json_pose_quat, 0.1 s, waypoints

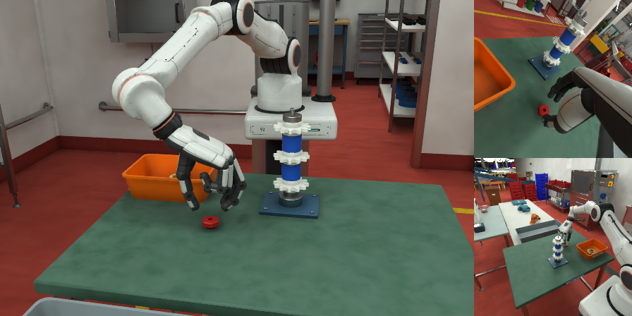R 677 -138 65, 0 0 -100, -24 97 0, 47, tips 22 32 176, 34 100 178, 9 100 178, -14 57 94, -31 55 85. Base. Camera 1603 39 517, -93 -11 -35, -11 99 -2
{"arm": {"position": [0.677, -0.138, 0.065], "rotation": [0.001, -0.122, 0.993, -0.002], "gripper": 0.047, "thumb": [0.022, 0.032, 0.176], "index": [0.034, 0.100, 0.178], "middle": [0.009, 0.100, 0.178], "ring": [-0.014, 0.057, 0.094], "little": [-0.031, 0.055, 0.085]}, "base": [0.000, 0.000, 0.000]}

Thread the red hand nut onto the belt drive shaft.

{"arm": {"position": [0.678, -0.138, 0.050], "gripper": 0.046, "thumb": [0.021, 0.033, 0.176], "index": [0.034, 0.101, 0.178], "ring": [-0.015, 0.057, 0.093], "little": [-0.030, 0.056, 0.085]}}
